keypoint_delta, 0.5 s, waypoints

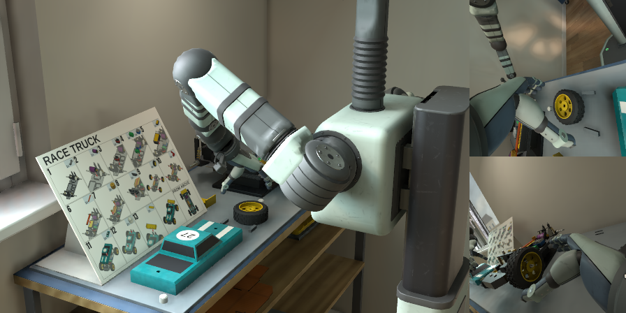R 206 683 1895, -52 17 -84, -85 -17 50, 81, tips 12 -16 100, 17 96 100, 3 95 102, -11 96 99. L 19 668 1582, -9 97 23, -95 -1 -30, 81, tips 13 19 99, 18 -98 99, 3 -99 100, -11 -99 96. Base. Camera 772, 0 35 94, 100 1 0

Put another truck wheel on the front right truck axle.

R500500500t500500500i500500500m500500500r500500500 L520517515497500494492498509t500501500i500500500m500500500r500500500 B500500500
